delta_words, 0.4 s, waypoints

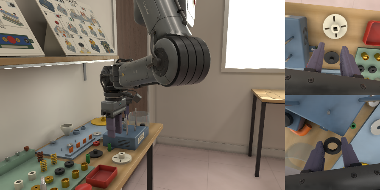R -105 304 1000, -1 100 0, -94 0 -34, 37. L -105 279 741, -1 100 0, -41 -1 -91, 35. Base. Camera 383, 0 19 98, 100 1 0

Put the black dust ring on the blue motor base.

R right 19 up 47 near 81 ccw 28 close 36 L right 21 down 44 near 8 ccw 19 B500500500
